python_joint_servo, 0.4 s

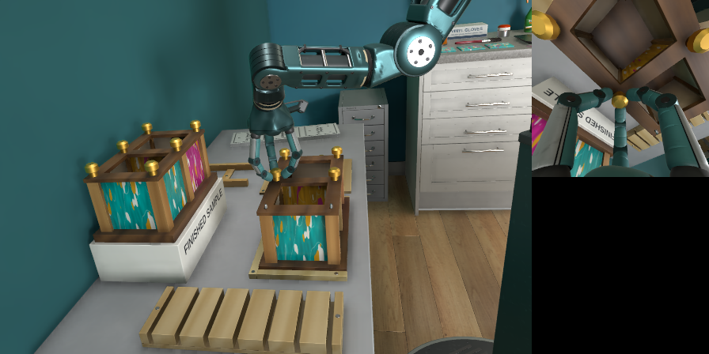R joints -78 29 70 -40 -98 -95, 243 432 157, -1 -1 -100, -97 23 0, 24, tips 0 -22 152, 17 10 151, -17 10 152. Torso joints 833. Base. Camera -560 735 525, 86 -30 -40, -37 -92 -11
arm.servo_j([-1.361, 0.499, 1.221, -0.701, -1.705, -1.653])
arm.gripper.move(0.024)
arm.move_thumb(0.000, -0.022, 0.152)
arm.move_index(0.017, 0.010, 0.151)
arm.move_middle(-0.017, 0.010, 0.152)
torso.move(0.833)
base.move(0.000, 0.000, 0.000)

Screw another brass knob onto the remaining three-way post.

arm.servo_j([-1.297, 0.318, 1.516, -0.392, -1.261, -2.532])
arm.gripper.move(0.022)
arm.move_thumb(0.000, -0.020, 0.153)
arm.move_index(0.016, 0.009, 0.153)
arm.move_middle(-0.016, 0.009, 0.152)
